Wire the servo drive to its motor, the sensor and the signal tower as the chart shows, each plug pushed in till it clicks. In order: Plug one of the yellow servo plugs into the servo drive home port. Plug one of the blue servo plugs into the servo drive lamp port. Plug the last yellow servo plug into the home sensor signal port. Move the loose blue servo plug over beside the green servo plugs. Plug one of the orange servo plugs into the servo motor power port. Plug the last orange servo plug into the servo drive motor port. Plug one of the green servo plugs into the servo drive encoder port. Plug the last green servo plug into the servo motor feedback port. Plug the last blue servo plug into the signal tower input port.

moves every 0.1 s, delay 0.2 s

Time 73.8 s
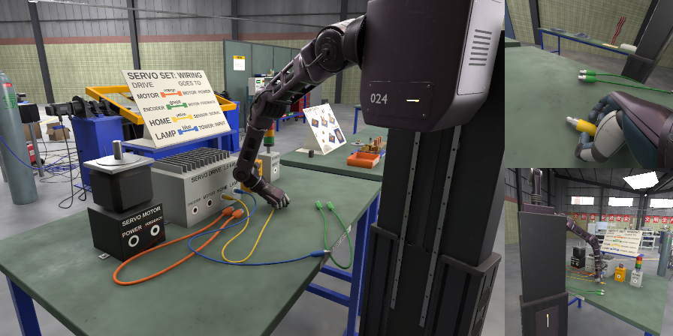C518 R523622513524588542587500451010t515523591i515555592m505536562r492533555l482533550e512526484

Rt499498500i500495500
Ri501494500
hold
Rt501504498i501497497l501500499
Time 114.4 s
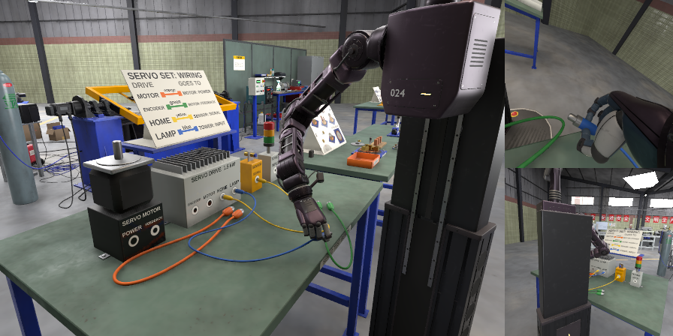C518 R542610429522597505522500402004t515526590i518549592m505537553r492534548l482534543e536540508

R503496513498498500500t503514493i500487492r499501499l500501500
R505492529496494499500t503515492i500486491
R507488548493490498500t503517492i501484491
R509487558492487497500i503485491r500501500
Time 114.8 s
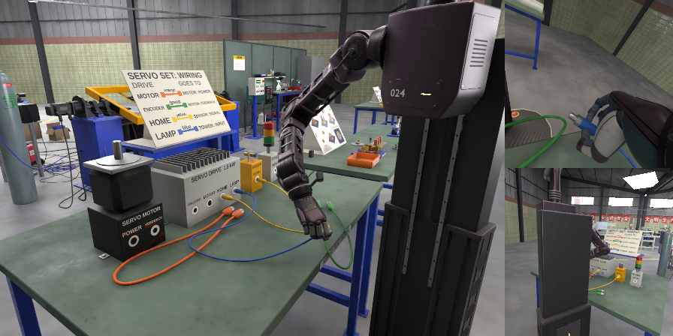C518 R543609432522597504523498403004t516526590i516549592m505538553r492535547l482535543e536539509

R508488563493485497500
R507490562495484497500
R506493562496482498500
R505496561498480498500
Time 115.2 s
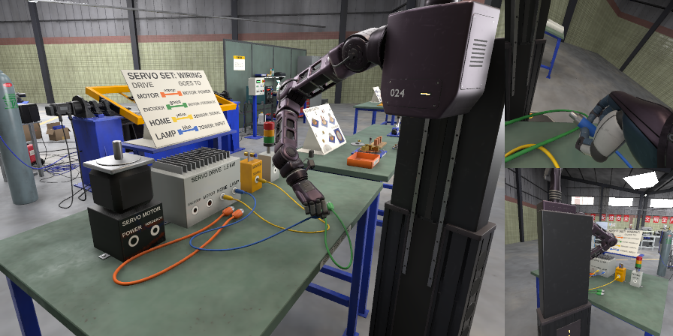C518 R546604457526597498542487410004t517526591i515549592m505538553r491536547l482535543e533518522

R503500561500478499500
R501502560501477501500
R500505560502476502500
R499507560504475504500
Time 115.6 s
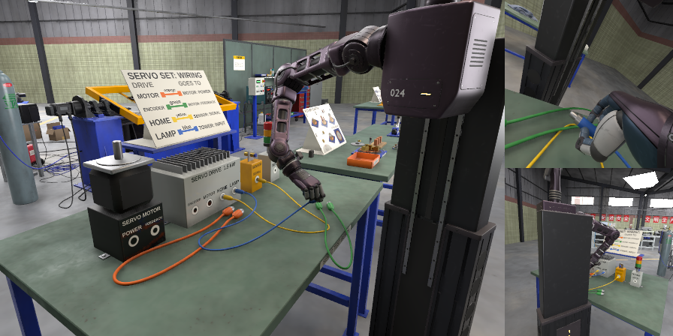C518 R548603478527596503562485423004t517526591i515549592m505538553r491536547l482535543e532509524

R498508559504475505500
R499508558504474505500
R499508559504474505500
R499510558503474505500
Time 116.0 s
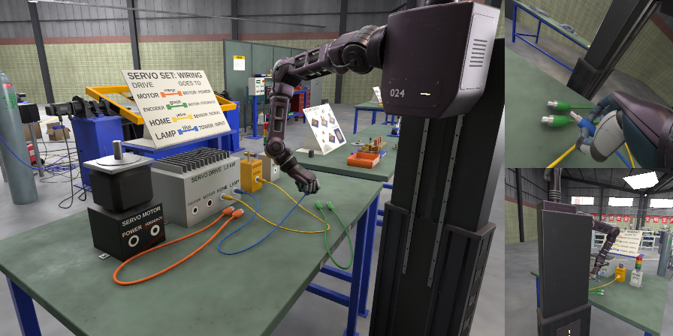C518 R547606505518597515586492449004t517526591i515549592m505538553r491536547l482535543e530503524

R499515552502477505500
R499521543502481505500t500516491
R500525526502488503500
R500526512501494502500
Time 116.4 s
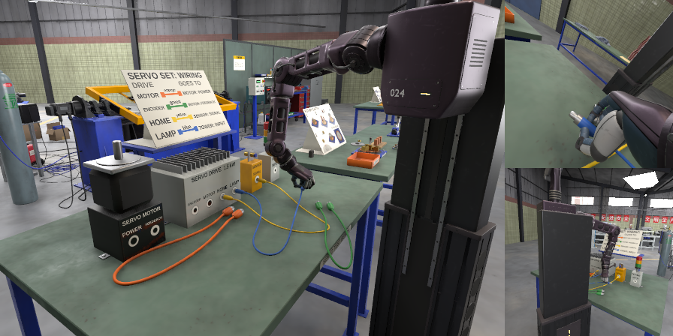C518 R547612525506598521597499477004t517526591i515549592m505538553r491536547l482535543e532505525

R500523502
R500518499
R500510498
R500504498
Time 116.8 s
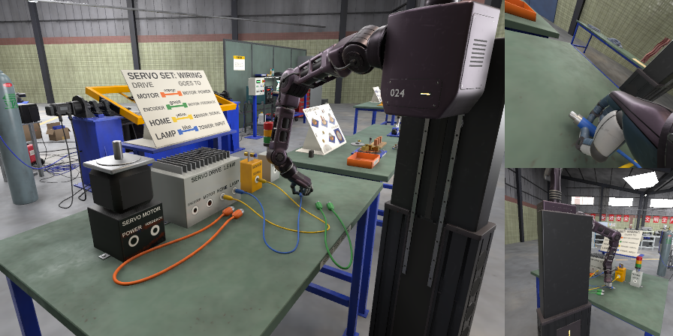C518 R547620529504598521598500482004t517526591i515549592m505538553r491536547l482535543e537515526

hold
R501500499
hold
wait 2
Rt500509496i502491495
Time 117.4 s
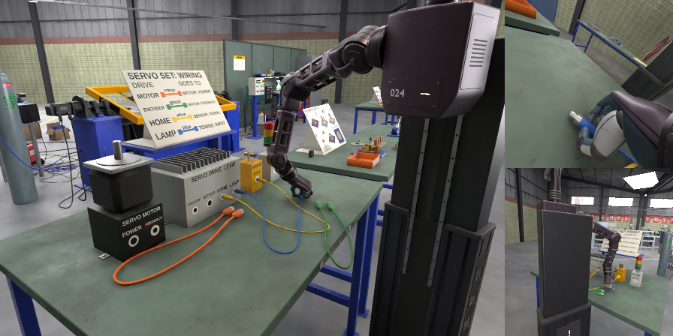C518 R547622529504598522598500482004t517526591i515549592m505538553r491536547l482535543e538516525

Rt501500500i500499500
Rt500498500i500502500
Rt500495501i499504500
Rt498491500i498512499m500499502r500500501l500500501
Rt497491501m500500505r500499504l501497503
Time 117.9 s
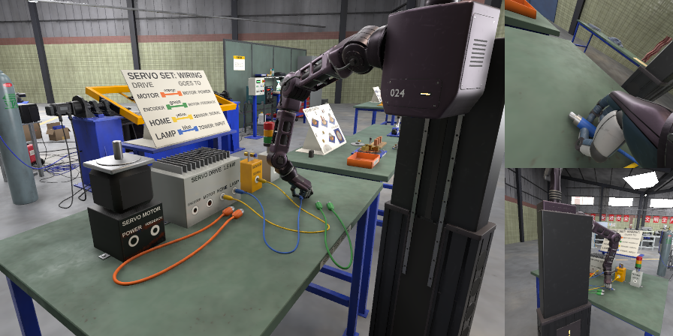C518 R547622529504598522598500482006t517525591i515549593m505538553r491536547l482535543e538516525

Rt498497499i499507499m500500505r500499503l500499503
Rt499501499m500500505r500498505l500498504
R500496499i500499500m500500505r500499504l500499503
R500489498r500499504l501499503
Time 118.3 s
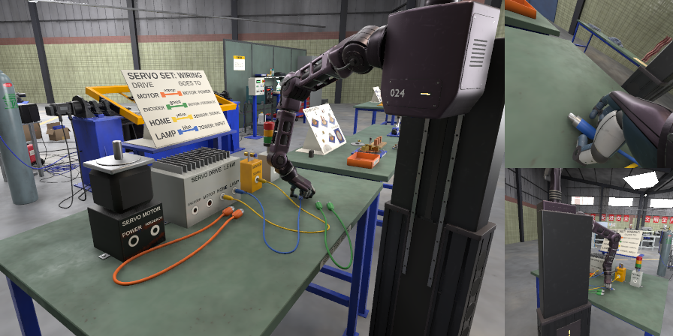C518 R547622529504598522598500482020t515517591i514561591m505537558r492535551l482534546e538516525

R499479496m500500503r500500502
R498471492r500500502
R498468488r500500501l500500501
R499471486
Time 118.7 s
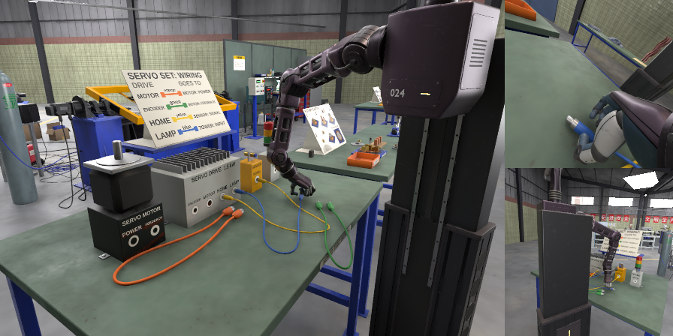C518 R547616528503598522598501482017t514518591i514560592m505537562r492534555l482533549e534508526

R499480488
R500490493
hold
hold
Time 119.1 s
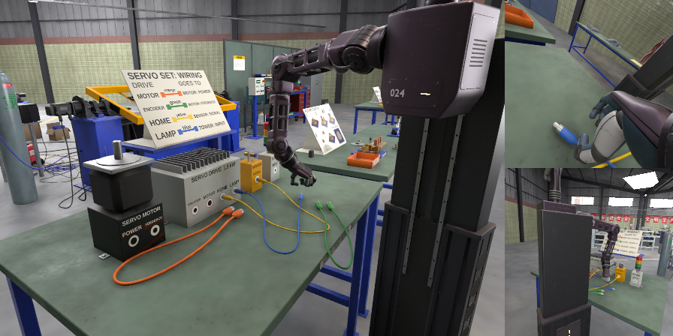C518 R546607524503598522598501482017t514519591i514560592m505537563r492534556l482533550e528499524

hold
R493497489501507502500
R486494478502515504500t500501500
R478491466503524507500
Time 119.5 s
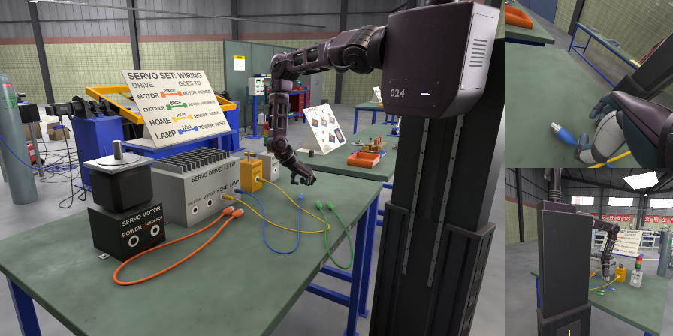C518 R546607524503598522598500482017t514519591i514560592m505537563r492534556l482533550e528499524

R475489460505529508500i500499500
R473488456506532508500
R472489455506533507500
R471490455506533506500
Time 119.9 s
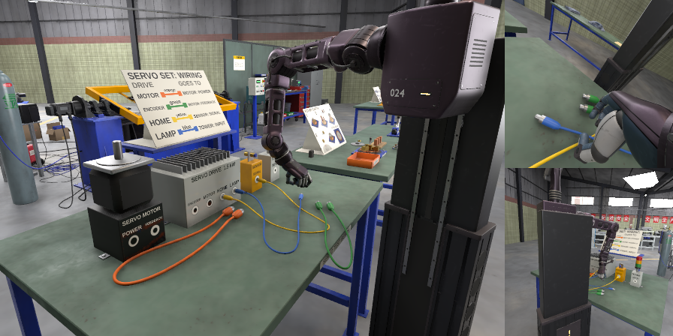C518 R539604513502597525589509456016t514519591i514559592m505537563r492534556l482533550e525496522

R470490455507533506500
R470492456507534504500
R468494457506534503500
R466497459504534502500
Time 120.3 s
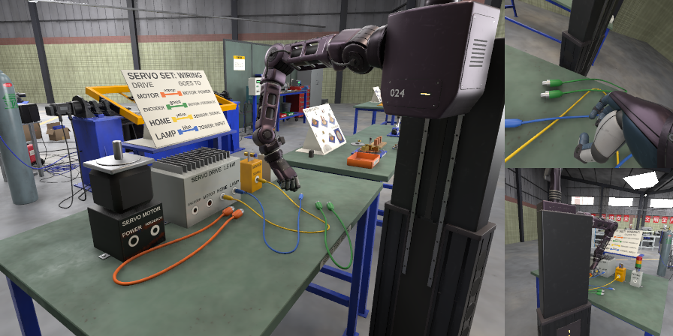C518 R526599495508594533557523421016t514519591i514559592m505537563r492534556l482533550e524495521

R465498460504534501500
R464499461504534500500
R464499460504534500500
R464500460503534500500
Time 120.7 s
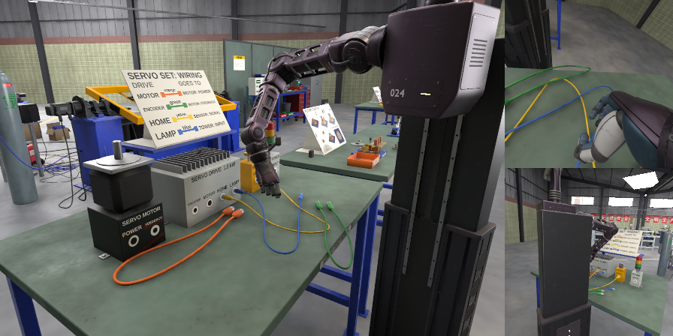C518 R513598479521592533516530406016t514519591i514559592m505537563r492534556l482533550e527506522

R464500461503535500500
R464500462503535500500
R464500462503534500500
R465501462502534499500
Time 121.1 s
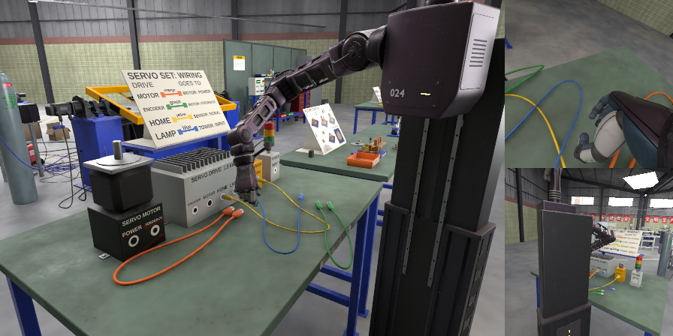C518 R500598466534591525479534408016t514519591i514559592m505537563r492534556l482533550e528517518

R465501463502534499500
R467502467500534499500
R469503470498534501500
R473505475496534503500
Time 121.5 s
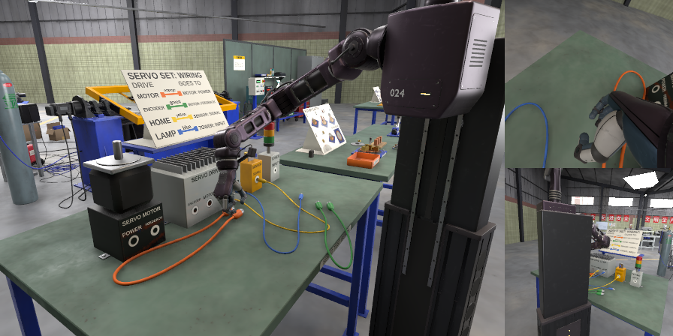C518 R485598450545589508437538432016t514519591i514559592m505537563r492534556l482533550e524531506

R476507479494534505500
R477508482493534507500
R479509484493533508500
R480510484494532510500
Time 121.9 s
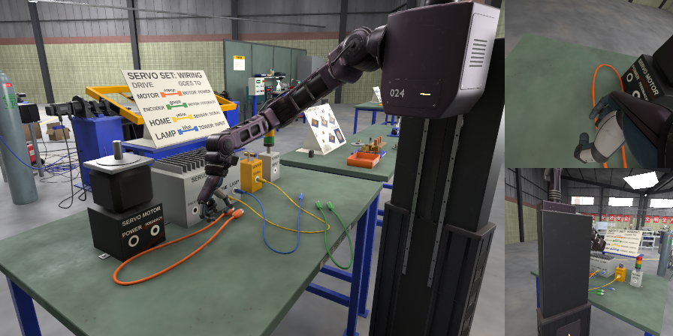C518 R473600440540590483412532464016t514519591i514559592m505537563r492534556l482533550e524538500

R481510484495532510500
R481510484496532511500
R481510483497533512500
R482511482498533512500
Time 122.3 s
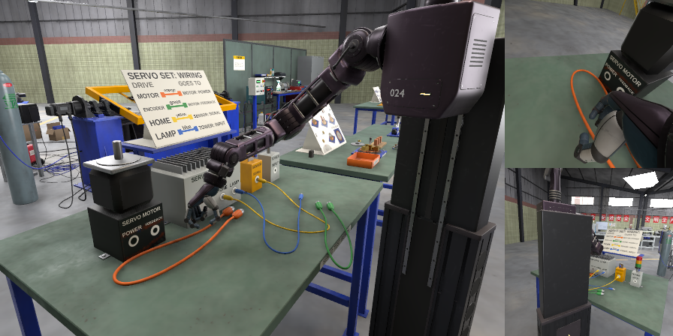C518 R464603433517591463402520503016t514519591i514559592m505537563r492534556l482533550e529547492

R482510482499532512500
R484509484501528511500
R488507488502522509500
R494505493501513505500
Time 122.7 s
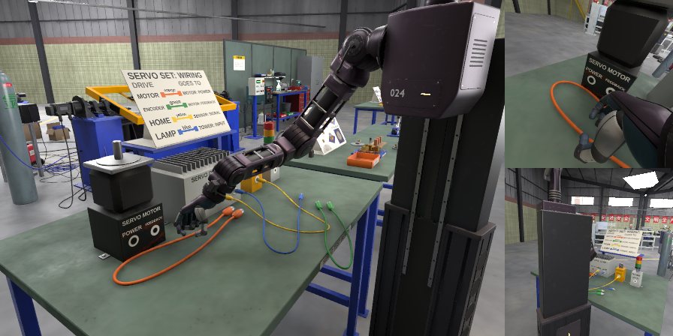C518 R456606427490591459408508539016t514519591i514559592m505537563r492534556l482533550e534556479

hold
R501501500501501501500
hold
hold
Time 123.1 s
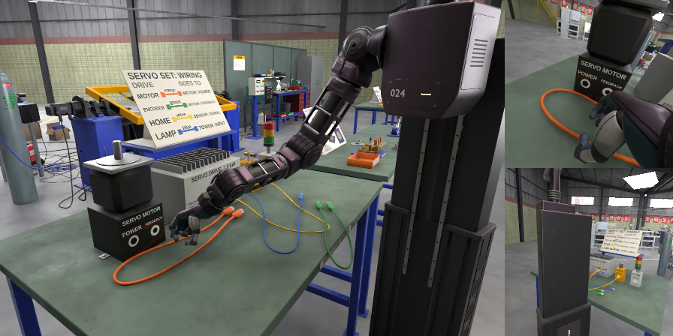C518 R452608424475590463418501557016t514519591i514559592m505537563r492534556l482533550e536559468

hold
R495505493500503500500t499502499i500498499
R489511487500506500500t500505499i501495499m500500498r500500498l500500499
R483518480500508500500t500502499i501498499m500500499r500500499l501500500
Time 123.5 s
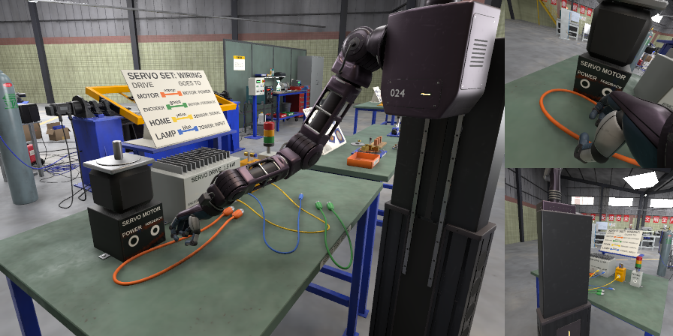C518 R452609424475590464418500557016t514519590i514559592m505537563r492534556l482533550e535559466

R482522476500509500500t501506499i501494498m500500498r500500498l500501498
R487523481500507500500t500499500i500499500m500500501r500500501l500500501
R493522489t500502500i500496500m500500499r500500499l500500499
R498518497t500498501i499503502m500500501r500500501l500500501
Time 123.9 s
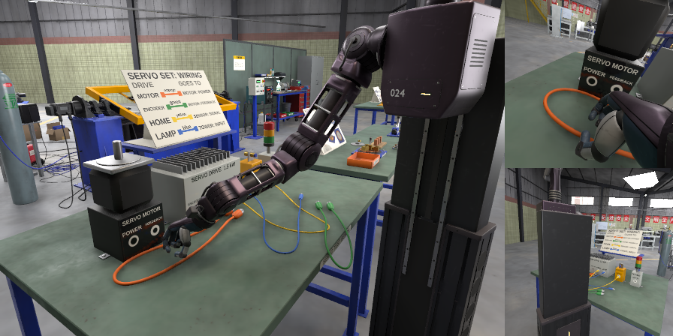C518 R445616416471590467425500566009t514524589i515554590m505537561r492534554l482533549e528554449

R501513499m500500501r500500501
hold
hold
hold
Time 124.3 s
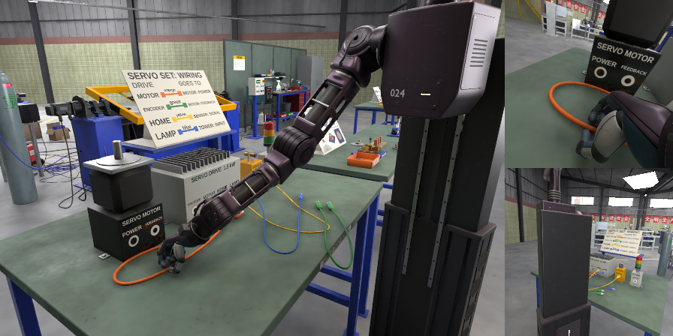C518 R444623415471590467426500567010t514523590i514555592m505537562r492534555l482533550e525550443

R501500500
hold
Rt500505500i501495500
hold
hold
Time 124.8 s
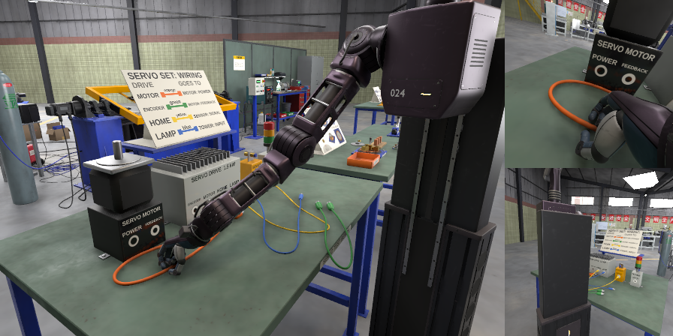C518 R444623415471590467426500567011t514523590i514556591m505537562r492534555l482533550e525550443

Ri500495500
R503498498i500495500
R505496495t499496500i500495500
R509494492500498501500t500496500i501495500
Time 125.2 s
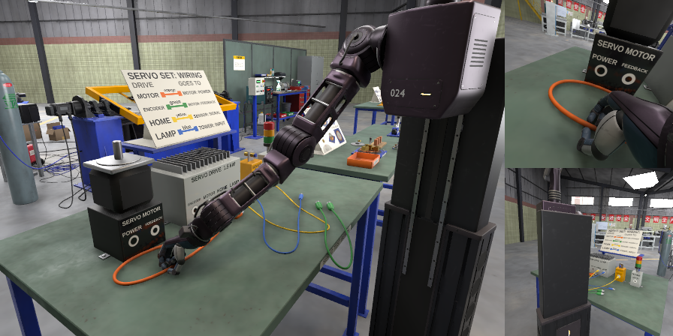C518 R444623415471590467426500567004t515527590i515551592m505537562r492534555l482533550e525550443

R512491488500497501500i501495499
R517492484500496500500i501495499
R522494478500494500500i500495499
R525497474500493500500i500496499
